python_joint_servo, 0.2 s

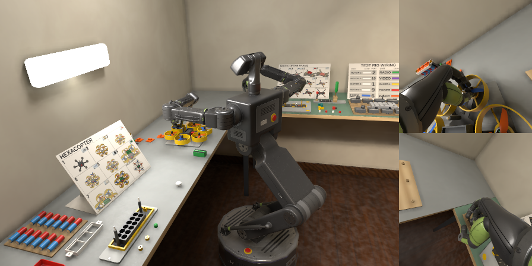R joints 92 86 -63 124 75 -92 54, 400 -394 1009, 1 0 -100, 94 -34 1, 11, tips 17 29 106, 18 65 108, 6 44 74, -10 40 66, -21 39 59. L joints 92 24 -93 93 53 -102 108, 560 130 882, 4 4 -100, -74 -67 -6, 11, tips 15 -33 125, 24 -60 126, 6 -60 125, -10 -40 66, -21 -39 60. Torso joints 316. Base. Camera -920 1186 1590, 71 -59 -39, -66 -74 -8
right.servo_j([1.598, 1.501, -1.105, 2.165, 1.302, -1.609, 0.947])
right.gripper.move(0.011)
right.move_thumb(0.017, 0.029, 0.106)
right.move_index(0.018, 0.065, 0.108)
right.move_middle(0.006, 0.044, 0.074)
right.move_ring(-0.010, 0.040, 0.066)
right.move_little(-0.021, 0.039, 0.059)
left.servo_j([1.607, 0.418, -1.628, 1.619, 0.934, -1.774, 1.885])
left.gripper.move(0.011)
left.move_thumb(0.015, -0.033, 0.125)
left.move_index(0.024, -0.060, 0.126)
left.move_middle(0.006, -0.060, 0.125)
left.move_ring(-0.010, -0.040, 0.066)
left.move_little(-0.021, -0.039, 0.060)
torso.move(0.316)
base.move(0.000, 0.000, 0.000)

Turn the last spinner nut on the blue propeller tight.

right.servo_j([1.598, 1.500, -1.104, 2.165, 1.302, -1.610, 0.947])
right.gripper.move(0.010)
right.move_index(0.017, 0.065, 0.108)
right.move_middle(0.006, 0.044, 0.073)
left.servo_j([1.608, 0.430, -1.628, 1.635, 0.929, -1.755, 1.859])
left.gripper.move(0.004)
left.move_thumb(0.015, -0.036, 0.124)
left.move_index(0.024, -0.055, 0.125)
left.move_middle(0.006, -0.055, 0.125)
